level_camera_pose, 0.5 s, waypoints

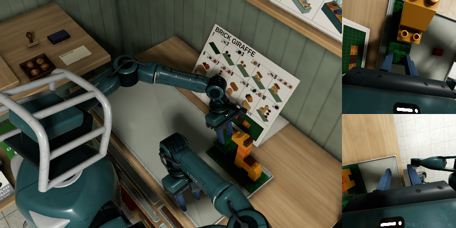R 48 969 481, 22 94 -26, -76 -1 -65, 43. L 187 1033 758, 22 94 -26, -75 0 -66, 30. Base. Camera 1140, -1 77 64, 100 1 0
R512742370522594474424499435043 L547758440522594474425500434030 B500500500

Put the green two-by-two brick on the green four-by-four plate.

L547759440522594474424500435001
